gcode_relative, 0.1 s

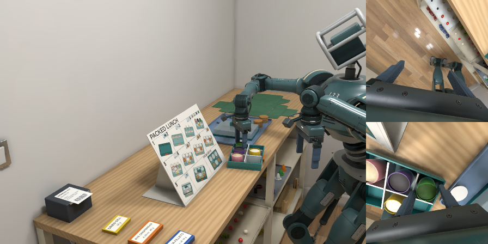R 421 -206 56, 0 0 -100, 23 -97 0, 60. L 337 327 220, 0 0 -100, 0 -100 0, 110. Base. Camera 841 1389 751, -8 -94 -34, -99 10 -3

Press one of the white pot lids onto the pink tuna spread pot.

T1 G91 G1 X-1.7 Y-6.8 Z13.6
